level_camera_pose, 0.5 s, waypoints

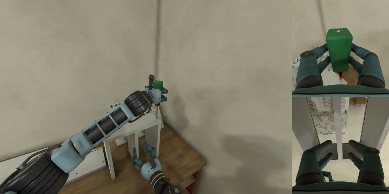R -27 459 389, -50 -2 87, -87 -3 -50, 38, tips 18 -27 131, 19 27 131, -19 27 131, -19 -27 131. L 63 202 524, 41 16 90, 91 3 -42, 34, tips 20 22 129, 19 -28 131, -19 -27 130, -19 24 130. Base. Head -10 24. Camera 645, 0 40 92, 100 0 0
R493615347450498587413497450038t500500500i500500500m500500500r500500500 L516551381541516590591503458034t500500500i500500500m500500500r500500500 B500500500 E500500

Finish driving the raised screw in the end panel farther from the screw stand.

R493615348451498587413495451038r500499500 L516551381543518589590502456019t499461476i499558453m499557453r499447456
